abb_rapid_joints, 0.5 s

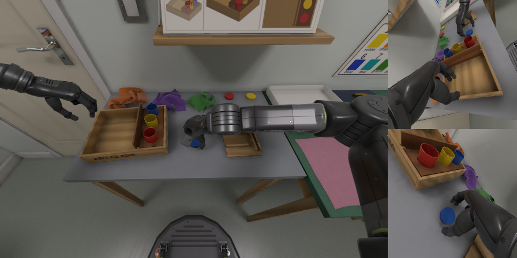R joints 97 32 -95 119 -127 65 -119, 457 -3 29, -1 0 -100, 82 57 0, 72, tips 15 3 125, 24 90 126, 7 90 125, -10 40 66, -22 40 59. L joints 96 76 -73 92 117 -79 -48, 478 374 141, 0 0 -100, -42 91 0, 35, tips 15 -22 124, 24 -71 125, 6 -72 125, -10 -40 66, -22 -39 59. Torso joints 176. Base. Head 0 42. Camera 162 2 469, 62 0 -79, 0 -100 0
T_ROB_R: MoveAbsJ [96.9,31.6,-94.7,119.2,-127.2,64.9,-118.5], vmax, fine, tool0;
T_ROB_R: g_MoveTo 71.7;
T_ROB_R: Set_thumb [14.9,3.3,124.5];
T_ROB_R: Set_index [23.6,89.9,125.5];
T_ROB_R: Set_middle [6.6,90.0,125.1];
T_ROB_R: Set_ring [-10.0,40.4,66.2];
T_ROB_R: Set_little [-21.6,39.5,59.4];
T_ROB_L: MoveAbsJ [96.2,75.9,-72.5,92.2,117.2,-78.8,-48.5], vmax, fine, tool0;
T_ROB_L: g_MoveTo 35.0;
T_ROB_L: Set_thumb [14.5,-21.7,124.4];
T_ROB_L: Set_index [23.9,-71.5,125.0];
T_ROB_L: Set_middle [6.1,-71.9,125.4];
T_ROB_L: Set_ring [-10.1,-40.0,66.0];
T_ROB_L: Set_little [-21.6,-39.4,59.3];
Set_torso [175.9];
Set_base [0.0,0.0,0.0];
Set_head [-0.1,42.0];

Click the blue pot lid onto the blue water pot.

T_ROB_R: MoveAbsJ [95.4,31.4,-95.6,118.7,-129.2,64.2,-118.2], vmax, fine, tool0;
T_ROB_R: g_MoveTo 71.3;
T_ROB_R: Set_thumb [15.1,3.7,124.5];
T_ROB_R: Set_index [23.6,90.1,125.5];
T_ROB_R: Set_middle [6.6,90.2,125.2];
T_ROB_R: Set_ring [-9.9,40.5,65.9];
T_ROB_R: Set_little [-21.4,39.5,59.5];
T_ROB_L: g_MoveTo 35.1;
T_ROB_L: Set_thumb [14.5,-21.1,124.4];
T_ROB_L: Set_ring [-10.1,-40.1,66.2];
T_ROB_L: Set_little [-21.5,-39.7,59.1];
Set_base [0.0,0.1,0.0];
